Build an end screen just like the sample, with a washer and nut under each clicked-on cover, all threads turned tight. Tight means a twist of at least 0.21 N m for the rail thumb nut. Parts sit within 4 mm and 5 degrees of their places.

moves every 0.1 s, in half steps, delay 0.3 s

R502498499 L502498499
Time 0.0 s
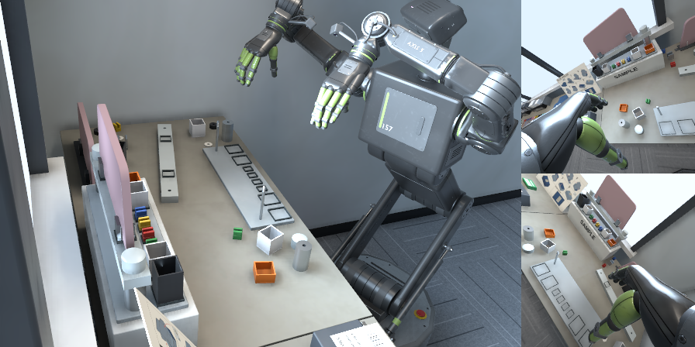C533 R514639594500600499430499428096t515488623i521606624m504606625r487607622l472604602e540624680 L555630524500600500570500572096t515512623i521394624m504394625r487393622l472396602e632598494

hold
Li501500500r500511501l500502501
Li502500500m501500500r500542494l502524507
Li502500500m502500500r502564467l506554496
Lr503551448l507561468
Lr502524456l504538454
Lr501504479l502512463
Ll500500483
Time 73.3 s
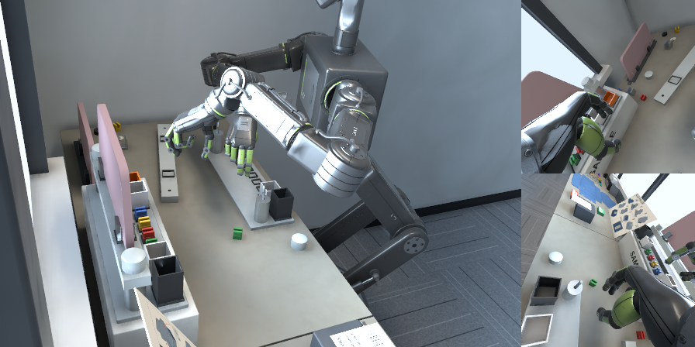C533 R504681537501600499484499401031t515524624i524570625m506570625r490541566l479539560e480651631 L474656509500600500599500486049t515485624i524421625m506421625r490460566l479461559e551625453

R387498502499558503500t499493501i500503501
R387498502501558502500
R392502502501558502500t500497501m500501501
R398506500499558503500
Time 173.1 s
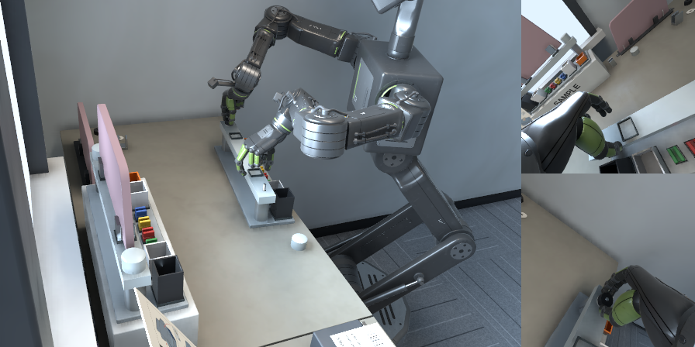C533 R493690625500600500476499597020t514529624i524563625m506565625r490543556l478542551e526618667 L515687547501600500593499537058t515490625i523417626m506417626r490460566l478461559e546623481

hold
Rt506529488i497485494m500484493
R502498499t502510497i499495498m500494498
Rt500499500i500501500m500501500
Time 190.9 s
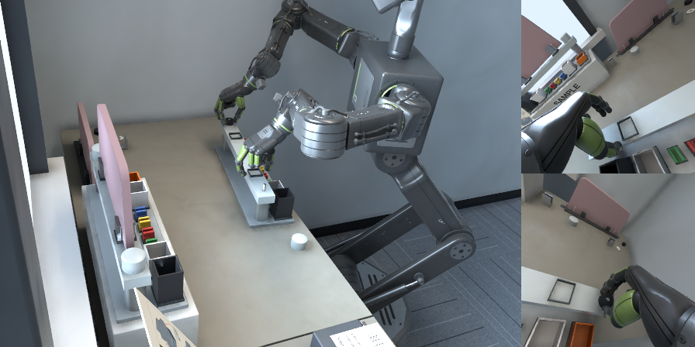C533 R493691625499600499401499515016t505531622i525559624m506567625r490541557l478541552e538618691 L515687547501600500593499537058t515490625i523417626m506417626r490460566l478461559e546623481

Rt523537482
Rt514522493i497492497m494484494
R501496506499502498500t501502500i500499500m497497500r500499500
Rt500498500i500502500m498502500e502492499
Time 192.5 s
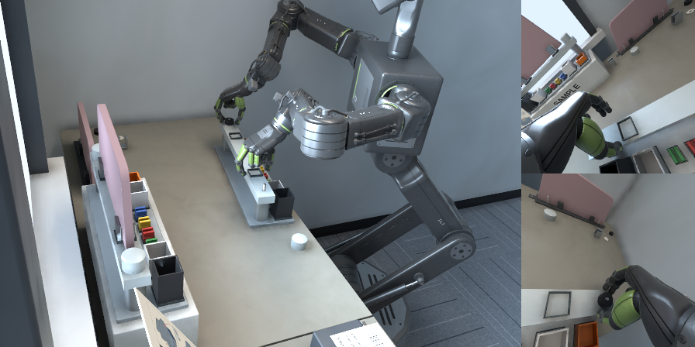C533 R493690625499600500402499521036t514522624i524572625m506572625r490540564l478540558e538617690 L515687547501600500593499537058t515490625i523417626m506417626r490460566l478461559e546623481

R502498499498462501500
Rt500504500i500495500
Rt500504500i500495500m500495500
Rt500504500i500495500
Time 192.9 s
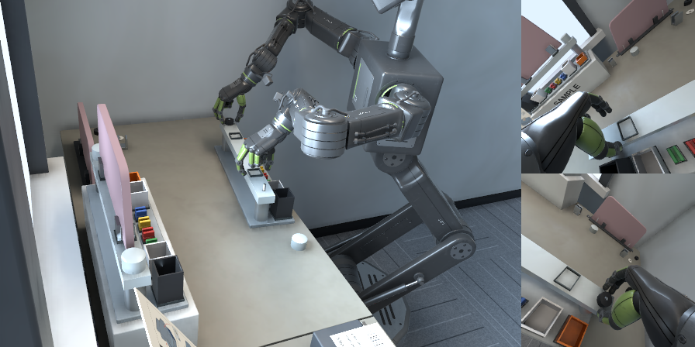C533 R493690626499600500407499464031t515523624i524570625m506570625r490540566l479539560e548617701 L515687547501600500593499537058t515490625i523417626m506417626r490460566l478461559e546623481

Rt500504500i500495500m500498500
Rt500505499i499497499m500497499
Rt502521494i498490497m500490496r500500498l500500498
Rt504534485i497483493m499483492r500500497
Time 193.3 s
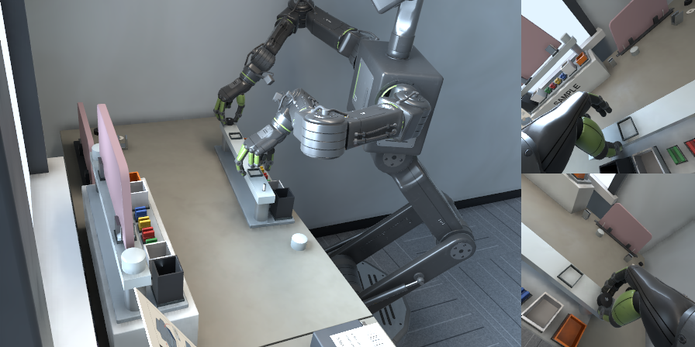C533 R493690626499600500408499462023t515527625i524565626m506566626r490540566l479539560e548617701 L515687547501600500593499537058t515490625i523417626m506417626r490460566l478461559e546623481

Rt503531487i498484494l501500497
Rt503528489i498485495m499484494r500500497
Rr500500497l501501497
Rr500500497
Rr500500497l500500498
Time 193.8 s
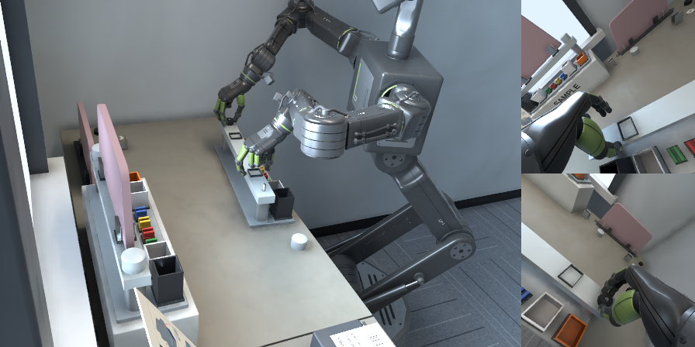C533 R493690626499600500408499462019t515530624i524563625m506565625r490540564l479539557e548617701 L515687547501600500593499537058t515490625i523417626m506417626r490460566l478461559e546623481

R500500500500516500500r500500497l500500498
R502500499500550500500e475502478
R502500499500578500500t504532487i497484494m500482492r500501498l500501498
R500500500500588500500t507535484i497483493m499479490e448496440
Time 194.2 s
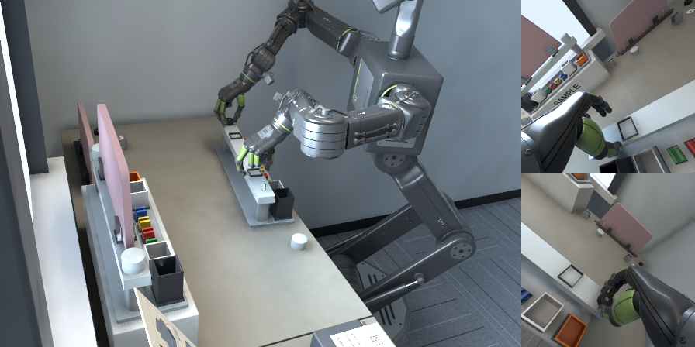C533 R493690626499600500407499463020t515530624i524563625m506565625r490540560l479540554e547617701 L515687547501600500593499537058t515490625i523417626m506417626r490460566l478461559e546623481

R501498502503572501500t511538482i496482493m499476489r499501498
R502498503503538501500t516538482i496484494r499501499l500501499
Rt519537482m499476488
R503498505499504498500t521538482m497475488r500502499
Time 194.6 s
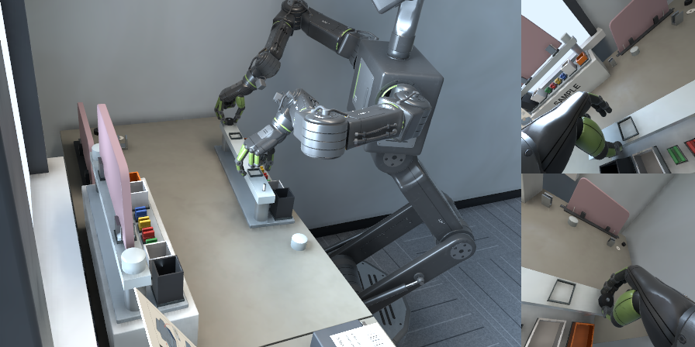C533 R493691625499600499401499515017t505531623i525560624m506567626r491541558l479541552e538617690 L515687547501600500593499537058t515490625i523417626m506417626r490460566l478461559e546623481

hold
Rt522538481i495485493m495474487
Rt513523493i497492497m494484494
Rt501502500i500499500m498498500r500499500
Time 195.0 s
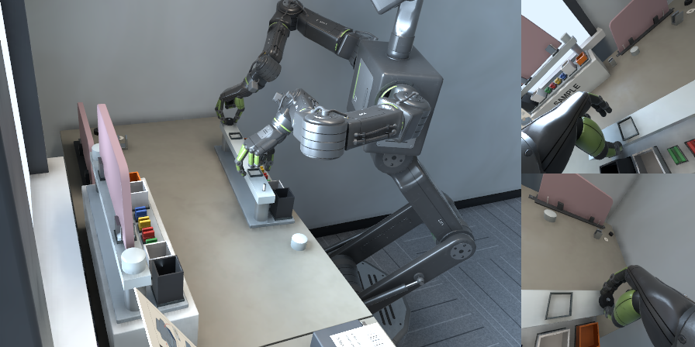C533 R493691625499600500403499525016t504532622i525559625m510567626r490542557l478542551e537617689 L515687547501600500593499537058t515490625i523417626m506417626r490460566l478461559e546623481

R503496505t500498500i500502500m500502500
Rt500496500i500504500m502504500
Rt503490500i501511500m500507499r500499502l500499501
Rt507490501i499513500m498507499r500499504l500498504
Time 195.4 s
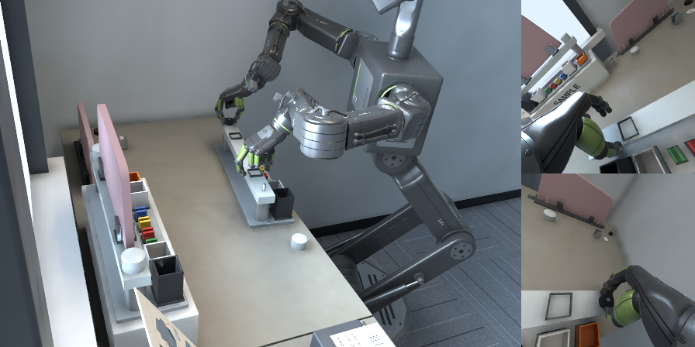C533 R493690625499600500403499525018t503530623i526559625m510568626r490542556l478542551e537617689 L515687547501600500593499537058t515490625i523417626m506417626r490460566l478461559e546623481

Rt508494501i498512500m496503499l500499503
Rt507499501i497504501m497498500r500499506l501499505
Rt505501501m498496500
Ri499498500r500500504l501499504
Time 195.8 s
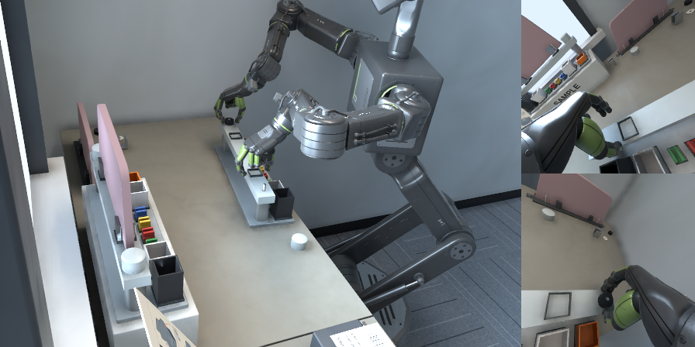C533 R493690625499600500403499526038t508521623i526571625m510576625r490541559l478540554e537617689 L515687547501600500593499537058t515490625i523417626m506417626r490460566l478461559e546623481

R502496499500484500500m499499500r500500502l500500502
R503496501500450500500i500499500r500500502l500500502
R504496502500424500500l500500501e547500556
R503498505498414501500
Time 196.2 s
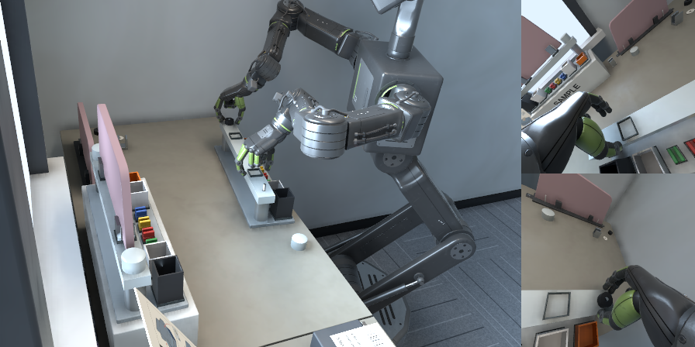C533 R493690625499600500403500525036t514521624i524573625m507573625r490540564l479539558e538617690 L515687547501600500593499537058t515490625i523417626m506417626r490460566l478461559e546623481

R502496503498428501500t501505500i500495500m500495500
R501496502498464501500i500494500
R502498499500490500500t500505500i500494500m500495500
Rt500505500i500494500m500495500
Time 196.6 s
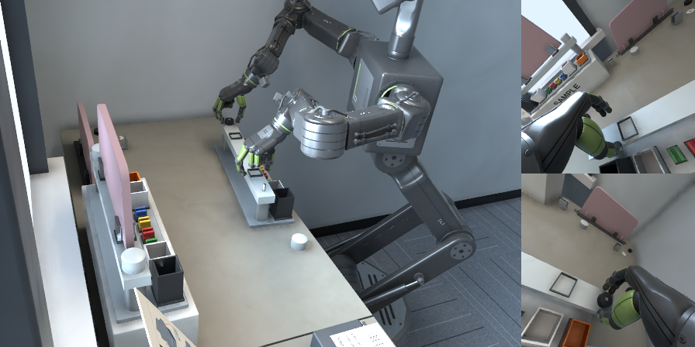C533 R493690626500600500404500472036t514521625i524572626m506572625r490540566l479539559e547617701 L515687547501600500593499537058t515490625i523417626m506417626r490460566l478461559e546623481

R502500499500500500500t500505500i500499500m500495500
Rt500501500i500498500m500499500
Rt501517495i499491497m500493497r500500499l500500499
Rt504534485i497482493m499484492r500500497l500500497
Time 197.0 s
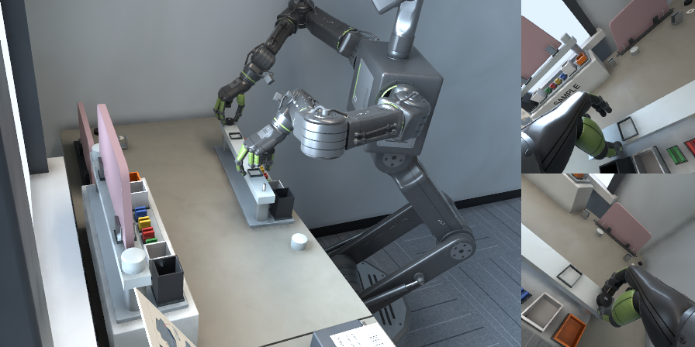C533 R493690626500600500407500462024t515527625i524566626m506566626r490540566l479539559e548617701 L515687547501600500593499537058t515490625i523417626m506417626r490460566l478461559e546623481

R502500499t506546474i496475489m499477487l501500497
R499498498t506544475m499477488r500500497
R493498497t506544476i497475490m498477489r500500497l501501498
R491496493t505545475l501500498
R490496492i495478491r500500497l500500498e492490491
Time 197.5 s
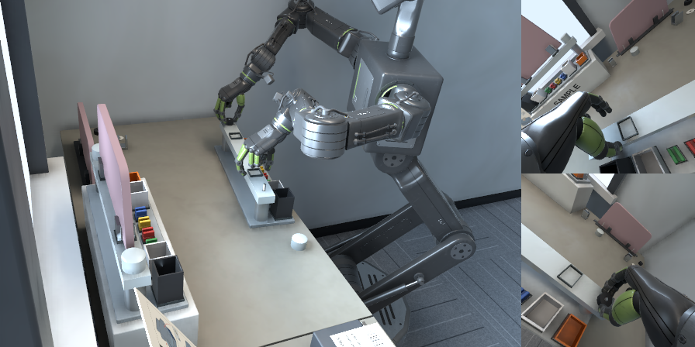C533 R493690626500600500407500462020t516530624i523564625m509565625r490540563l479539557e548618701 L515687547501600500593499537058t515490625i523417626m506417626r490460566l478461559e546623481

R488496491t504547474i493481492r500500497l500500498
R487496489
R486496492m495482490r500501498l500501498
Ri495484493m495483491l500501498
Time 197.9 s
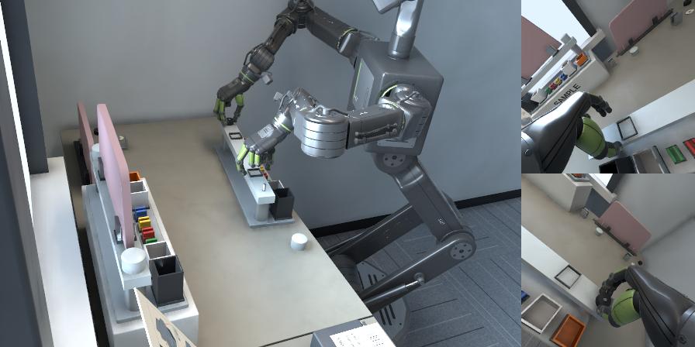C533 R492690626500600500407500463020t517527625i525560624m510562624r491540560l479539554e547616700 L515687547501600500593499537058t515490625i523417626m506417626r490460566l478461559e546624481

hold
Rt506550473r499501499l500501499
Ri496481491m501482490r499501499
hold
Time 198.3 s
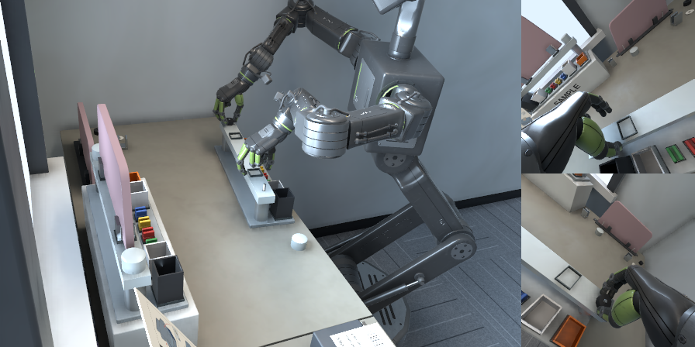C533 R492690625501600500407501463019t515526625i525558624m505561624r491541558l479541552e546616699 L515687547501600500593499537058t515490625i523417626m506417626r490460566l478461559e546624481

R485494495
R490492492i493484492r500501499
R493490492
hold
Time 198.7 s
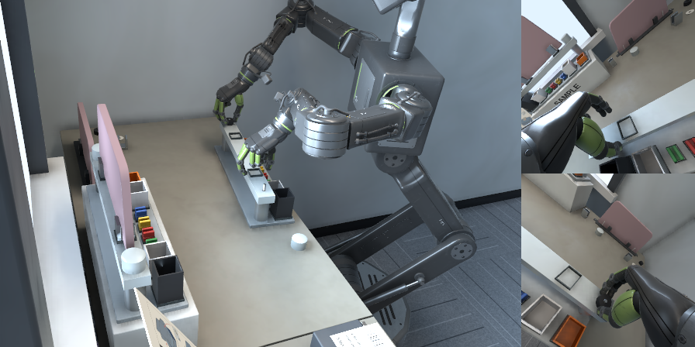C533 R492690626501600500407501463019t517525625i527557624m510560624r490542557l478541551e546616699 L515687547501600500593499537058t515490625i523417626m506417626r490460566l478461559e546624481

R491488493
R489486493
hold
R489484493
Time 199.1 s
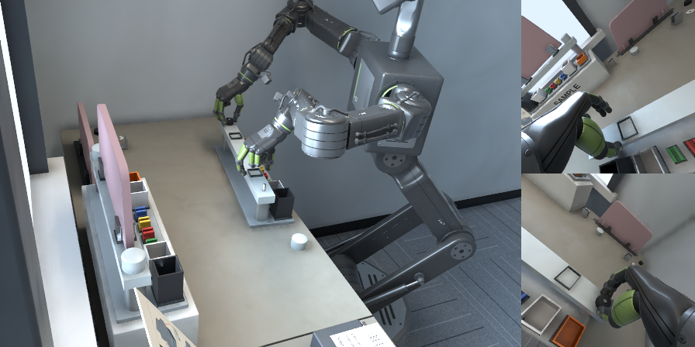C533 R492690626501600501407501463020t516525625i524559624m510561624r490542556l478541551e546616699 L515687547501600500593499537058t515490625i523417626m506417626r490460566l478461559e546624481

R486484492
hold
hold
Rm495480489r500501499
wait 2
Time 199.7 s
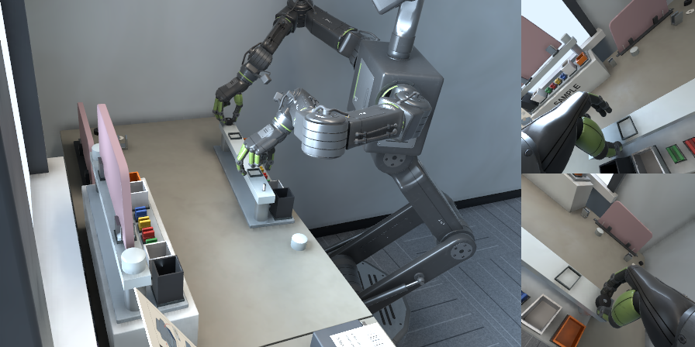C533 R491690625501600501407501463020t516525625i524559624m510561624r490542556l478541551e546616699 L515687547501600500593499537058t515490625i523417626m506417626r490460566l478461559e546624481

hold
R487486494
R483486491
R479484489
R473486486
R475486485
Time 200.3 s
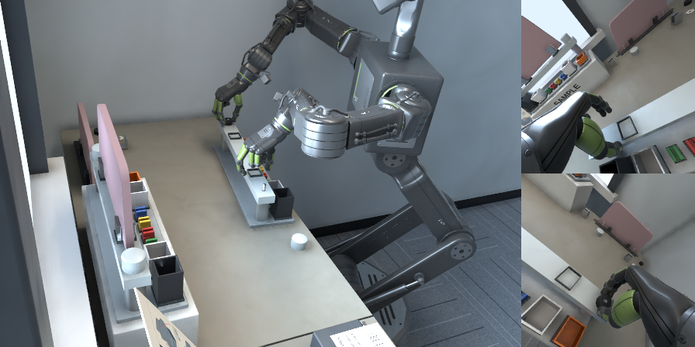C533 R491690625501600501407501463019t515525625i524559624m508561624r490543556l478541551e546616699 L515687547501600500593499537058t515490625i523417626m506417626r490460566l478461559e546624481

R476484484
R476486484
R476486484
R479486484t509549474m497479488
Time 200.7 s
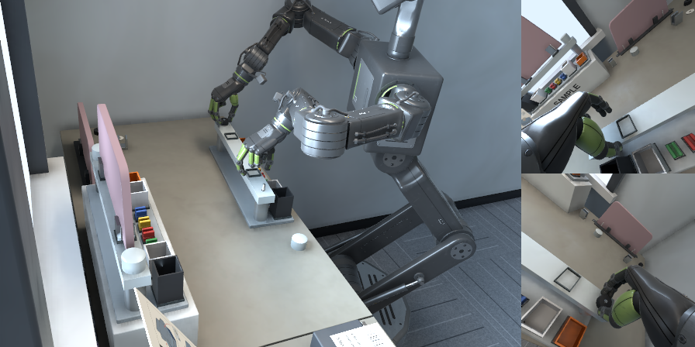C533 R487690624501600501407501463019t514525625i524559624m508561624r490543556l478541551e544616696 L515687547501600500593499537058t515490625i523417626m506417626r490460566l478461559e546624481

R479484484
R479486484t508549474i496482491m499481489
R484486489
R490486487
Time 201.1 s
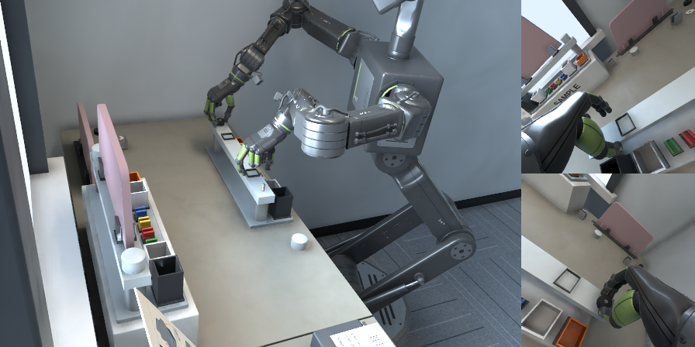C533 R484690622501600500407501462018t512526624i523558624m502561624r490543556l478541551e541616694 L515687547501600500593499537058t515490625i523417626m506417626r490460566l478461559e546624481

hold
hold
hold
R495490496
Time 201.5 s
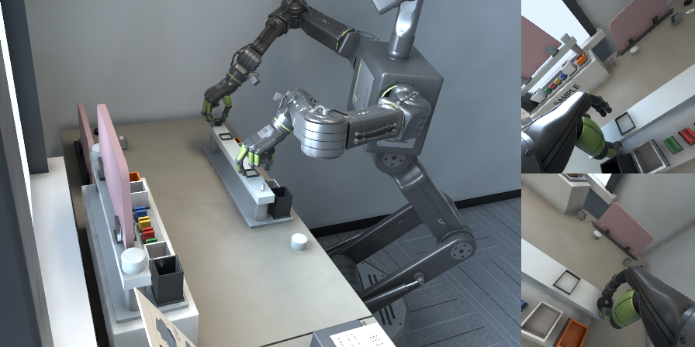C533 R483690621501600501407501463020t511525624i520558623m509561624r490543556l478541551e541616693 L515687547501600500593499537058t515490625i523417626m506417626r490460566l478461559e546624481

R500492500
R505496504
R506500506499504503500
R506500506499524503500
R505500504500548500500e483498480
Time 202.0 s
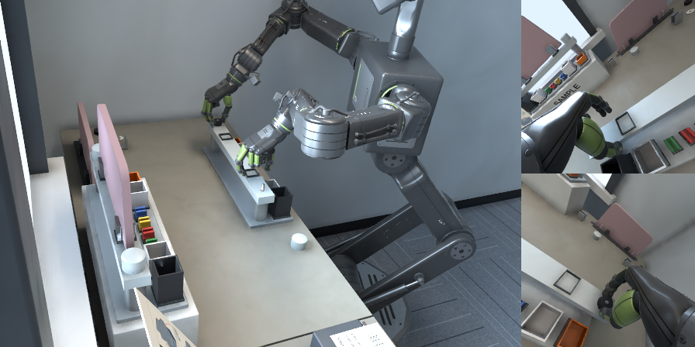C533 R483690621500600500407500462020t511526624i520559624m509562624r490543556l478541551e541616694 L515687547501600500593499537058t515490625i523417626m506417626r490460566l478461559e546624481

R502500503500560500500t513547475i499479491m495478489
R503500505500558500500
R502500508502538499500t519546476i500481492m494476488
R505500509502516499500t522546476m494478489
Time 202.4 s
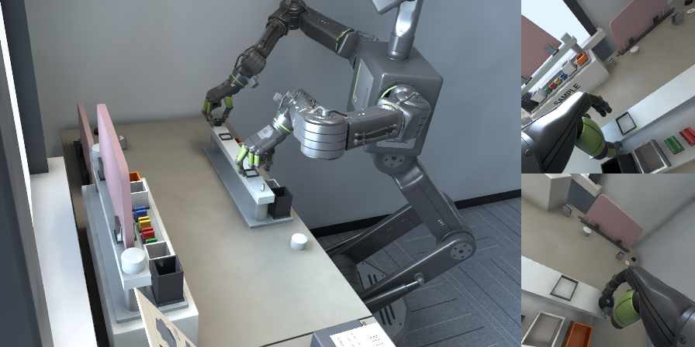C533 R483690621499600499401499490018t504528623i520559624m510564624r490543556l478541551e539617691 L515687547501600500593499537058t515490625i523417626m506417626r490460566l478461559e546623481

Rt524546476m494476488
Ri496485493m493474486
Rt519536486i496488495m494477489
R502500508t507513497i499496498m499492497
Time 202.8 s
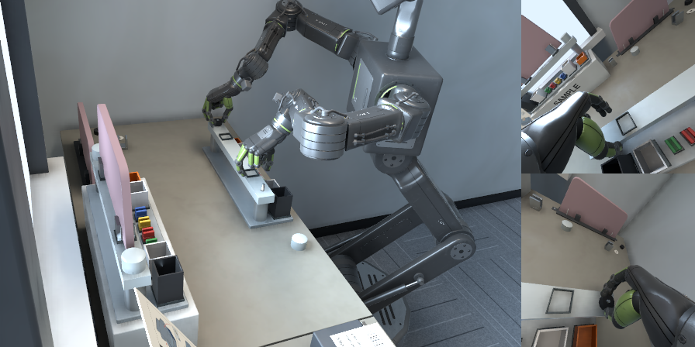C533 R483690621499600499400499505016t504530622i525556623m511565624r490543556l478541551e537617688 L515687547501600500593499537058t515490625i523417626m506417626r490460566l478461559e546623481

Rt501499500i501501500m504500500
Rt500497500i501502500m509504500
Rt499495500i500503500m505504500
Rt506489501i500513501m500510500r500498504l500500503
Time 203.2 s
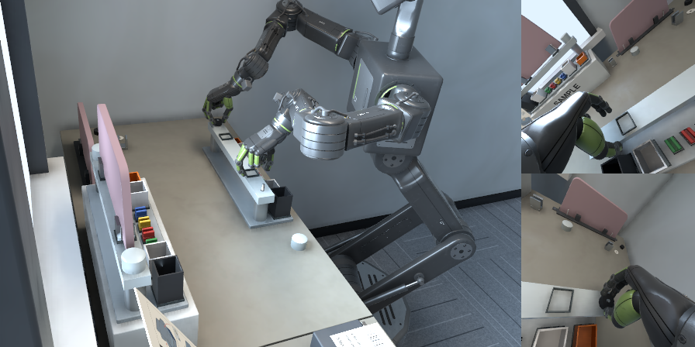C533 R483690621499600499400499505017t504529623i525558624m505565625r490543556l478541551e537617688 L515687547501600500593499537058t515490625i523417626m506417626r490460566l478461559e546623481

Rt509492501i500516501m497510500l500499503
Rt509496501i499516501m496504500r500498507l501497504
R503498501t506500501i498505500m497497500l501498505
Ri499499500m498496500r500500504l500500503
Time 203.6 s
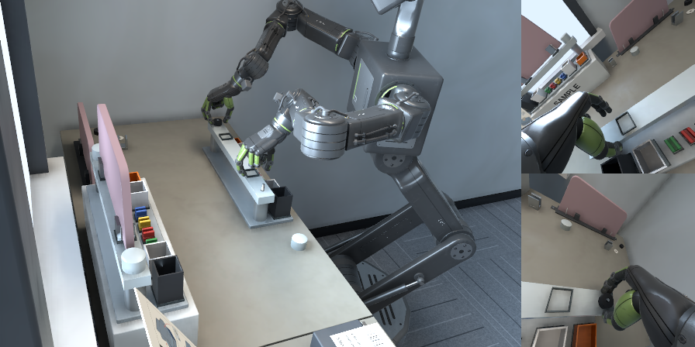C533 R483690622499600500400499506038t508520624i525570625m510576625r490541559l478541553e537617688 L515687547501600500593499537058t515490625i523417626m506417626r490460566l478461559e546624481

R502492499r500500502l500500503 L505496497
R502472499t501501500r500500502 L514484485t500491499i500504499m500505499r500500499
R495448503r500500502e509472504 L526474473500496500500t500497500i500503500m500503500r500501500
R462436514r500500502l500500501e508466498 L530476468497478495500t500487499i500507500m500507499r500500499l500500499
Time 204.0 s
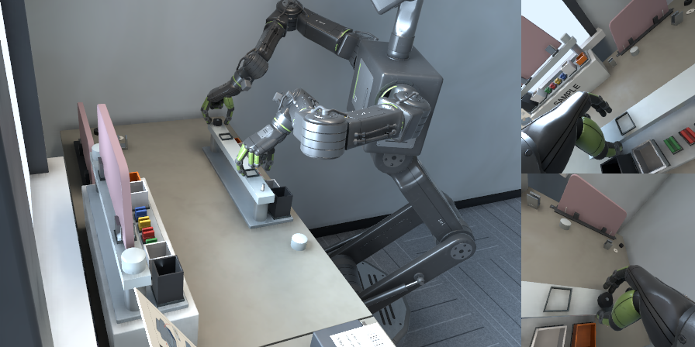C533 R483690622499600500400499506039t514520625i524574625m507574625r490541564l478539558e537617688 L515687547501600500593499537058t515490625i523417626m506417626r490460566l478461559e546623481

R423440527 L529486467495460491500t500502500i501500500m500500501r500500501l501500500
R395458539 L528492465494450490500m500499500e490482515
R385476545 L529494462493448488500i500497500l500500501e493466516
R383492546 L535496456491446489500e499458510
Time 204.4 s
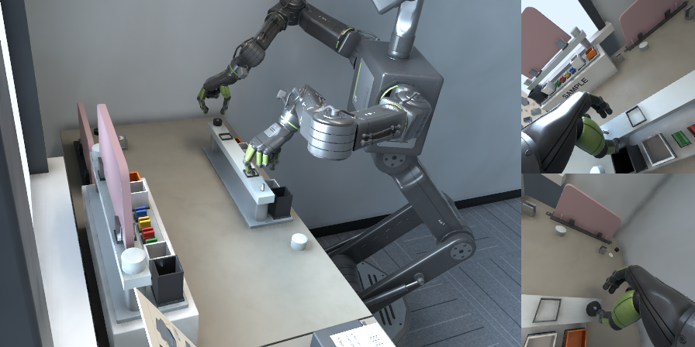C533 R475679625499600500400499506038t515520624i524573625m507574625r490541566l478539559e538611688 L521683540504600499586497551043t515481624i523423625m506423625r490460565l479461559e549621478

R390502542501498502500 L541498452491446489500e506456506
R418520530 L544498448493448488500e514458501
R448530519 L544498446493448488500e520462495
R476524510 L544500448493448488500e521482488
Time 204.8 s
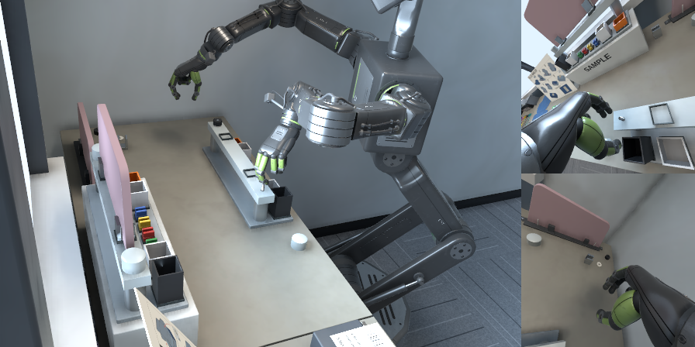C533 R450676634500600500400500506038t515520624i524574625m507574625r490541566l478539559e533614682 L528683531513599497559495580052t515487624i524420625m506420625r490460566l478461560e549613480

L541504452493448488500e519500482
L536510455493448488500e515514482
L532516460493448488500
L532528460493454488500
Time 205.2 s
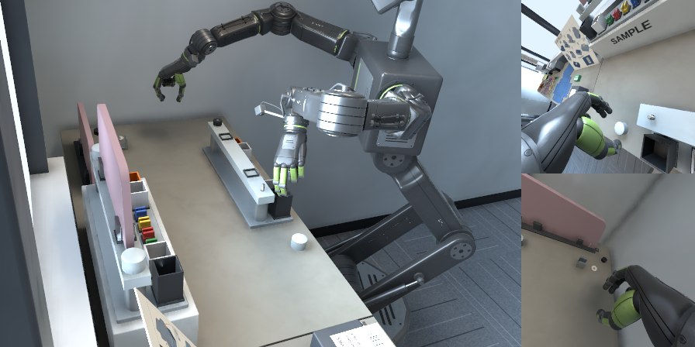C533 R443681637500600500400500505038t515520624i524574625m507574625r490541566l478539559e531618678 L536683521521598499529495596052t515487624i523420625m506420625r490460567l478461560e552609478

L531542463495464491500
L527572470495480496500
R503498501 L520596479
L512588488
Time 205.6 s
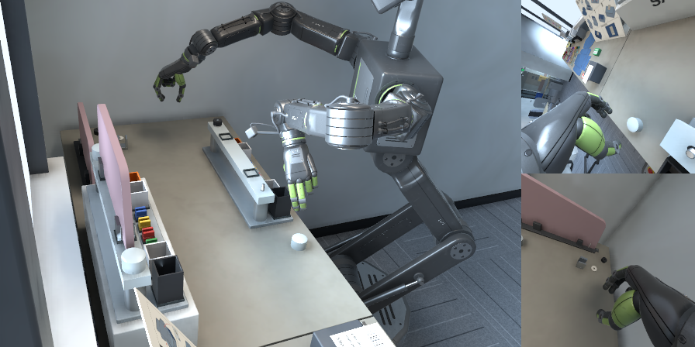C533 R443681637500600500400500506038t515520624i524574625m507574625r490541566l478539559e530618678 L544688512529596503492499600052t515487624i523420625m506420625r490460567l478461560e556613474

L505566497
L501536502
L501512502
hold
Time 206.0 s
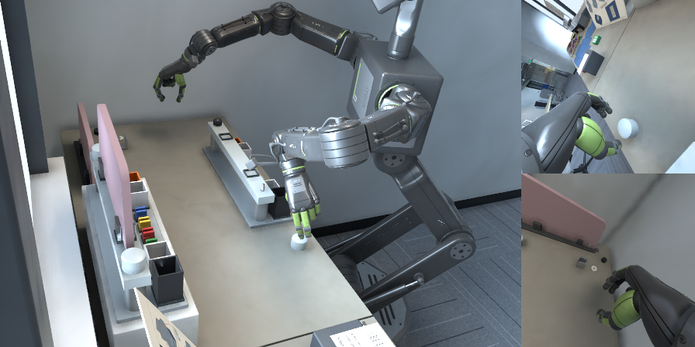C533 R443681637500600500400500506038t515520624i524574625m507574625r490541566l478539559e530618678 L547706508530595503487501599052t515487624i523420625m506420625r490460567l478461560e555623472

hold
hold
hold
hold
L501498502
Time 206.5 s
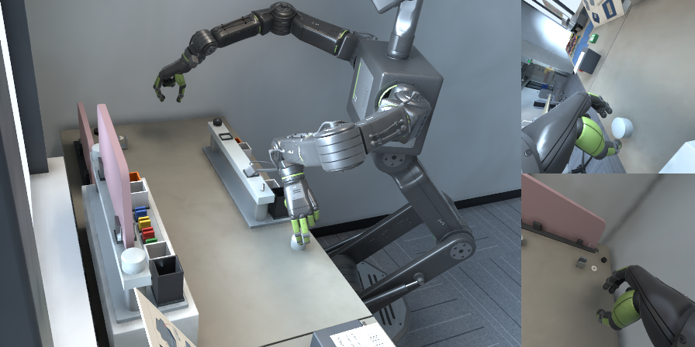C533 R443681637500600500400500506038t515520624i524574625m507574625r490541566l478539559e530618678 L547709508530595503487501599052t515487624i523420625m506420625r490460567l478461560e554625473

L502498503
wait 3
L501510502
L501524502503500501500t500494500i500505500m500505500
L500530500
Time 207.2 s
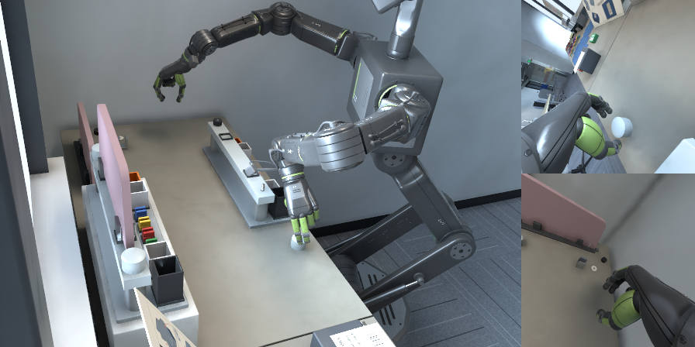C533 R443681637500600500400500506038t515520624i524574625m507574625r490541566l478539559e530618678 L547709509530595503487501599052t515487624i523420625m506420625r490460567l478461560e554625473

L502526499i500505500m500505500
L503516501t500496500i500505500m500505500
Lt500496500i500505500m500505500
L500500500i500505500m500505500
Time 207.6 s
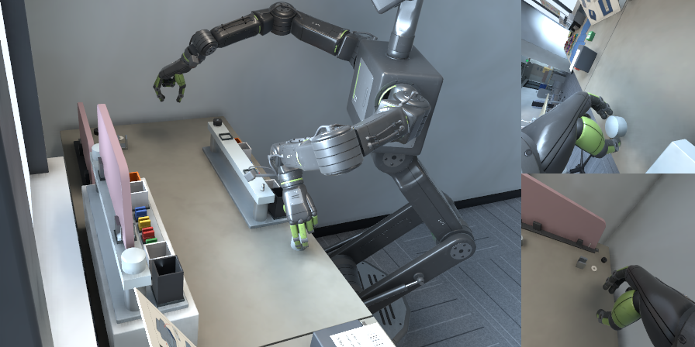C533 R443681637500600500400500506038t515520624i524574625m507574625r490541566l478539559e530618678 L547715509530595505487499599042t515481624i523425625m506425625r490460567l478461560e553628474

Lt500501500i500501500m500501500
Lt501490498i500504499m500504499r500500498l501500499
L503500501t502478495i499509498m500509497r500500497l501500497
Lt502470491i499513496m499513495
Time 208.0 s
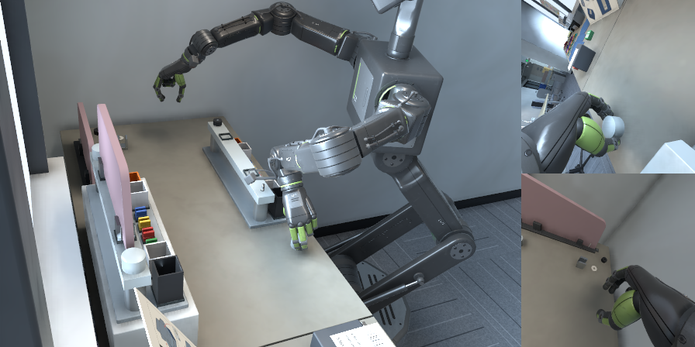C533 R443681637500600500400500506038t515520624i524574625m507574625r490541566l478539559e530618678 L546716509530595504487499599038t515481624i524429626m506428625r490460566l478461560e552629474

Lt502472492r500500497l501500497
Lt502472491i498514496m499514495r500500497l501499497
Lt502472492i498514497r500500497
L500494500r500500497l500500498
L500470500r500500497l500500498
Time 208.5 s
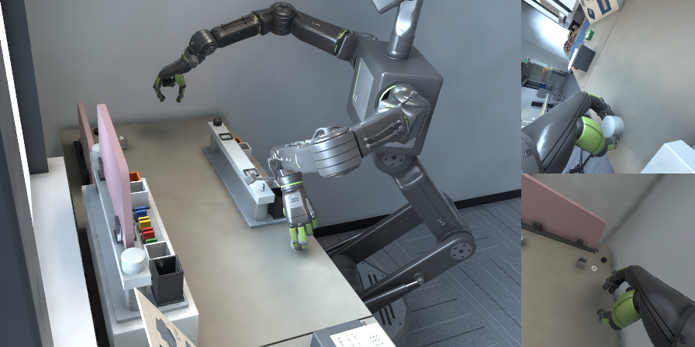C533 R443681637500600500400500506038t515520624i524574625m507574625r490541566l478539559e530618678 L547716509530595504487499599034t515478624i524430625m506429625r490460562l479461556e552629474

L501442502
L500410507
L493390516500502500500r500499498l500499499
L482398536500514500500
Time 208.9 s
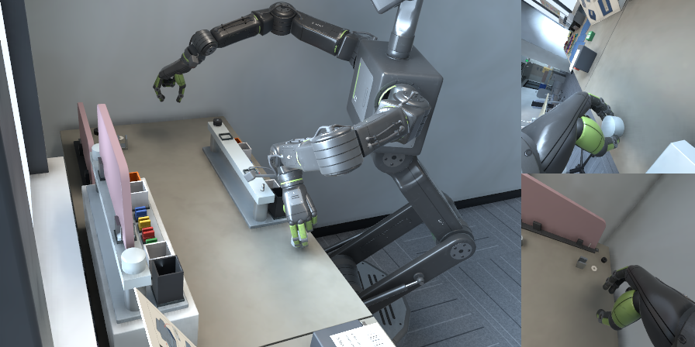C533 R443681637500600500400500506038t515520624i524574625m507574625r490541566l478539559e530618678 L546712509530595505487499599034t515478624i524430625m506429625r490460559l479461553e553628473

L471420557499526498500e460438550
L462444576499540498500r499499499l500499499e439430581
L455464589500550500500e435432599
L452478599500556500500e438450607
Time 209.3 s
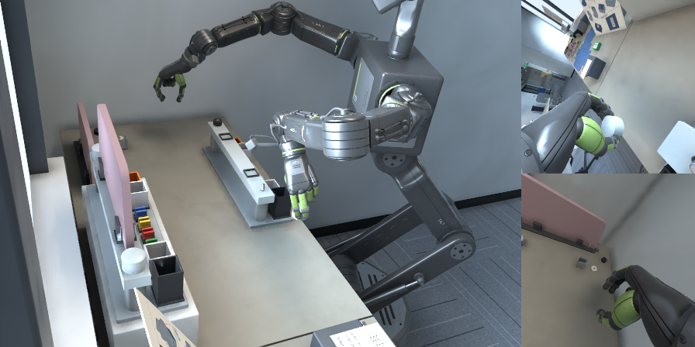C533 R443681637500600500400500506038t515520624i524574625m507574625r490541566l478539559e530618678 L543690516530595502497499600034t515478624i524430625m506429625r491459557l479459552e552615476

L446484604500558500500r500498499e444472605
L444486610503556501500e456478605
L446486609503556501500e470468606
L445486607501556502500e478476599
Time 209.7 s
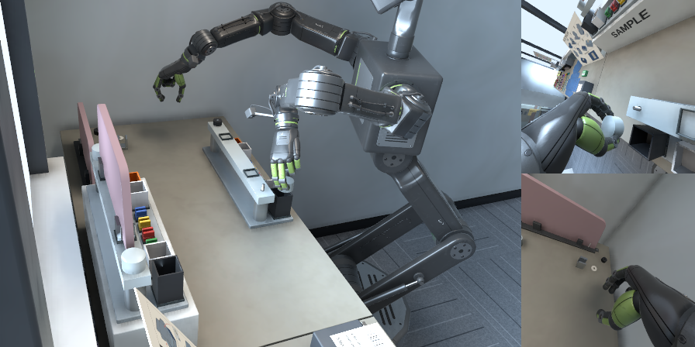C533 R443681637500600500400500506038t515520624i524574625m507574625r490541566l478539559e530618678 L532684536529595489536500593034t515478624i524430625m506429625r490458556l478459551e539604499

L445486607501556502500e482490587
L445488607503556501500e483512573
L445488607503556501500
L444488605503556501500
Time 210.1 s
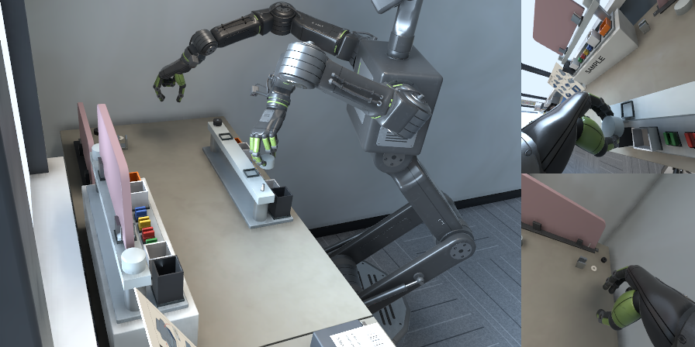C533 R443681637500600500400500506038t515520624i524574625m507574625r490541566l478539559e531618678 L519682560522595479571499570034t515478624i524430625m506429625r490457556l478459551e533599521

L444486605504558502500
L444486605502558503500e490528546
L444486605501556502500e482558536
L446488604503556501500e478580529
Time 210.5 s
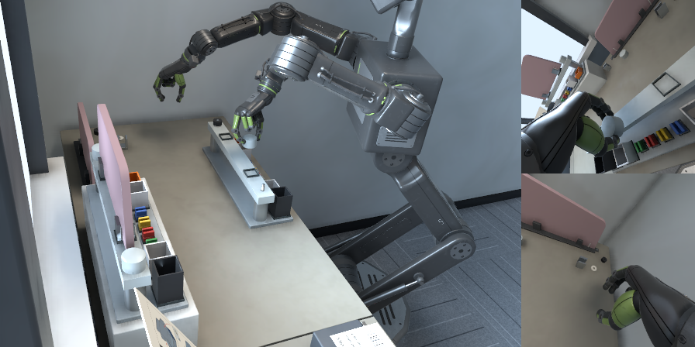C533 R443681637500600500400500506038t515520624i524574625m507574625r490541566l478539559e531618678 L507680583512595472594498535034t515478624i524430625m506429625r490457556l478459551e531602535

L445488600503556501500e482586525
L451492590502556503500e488584526
L455498578502554503500e494570525
L464506561501540502500e500548523
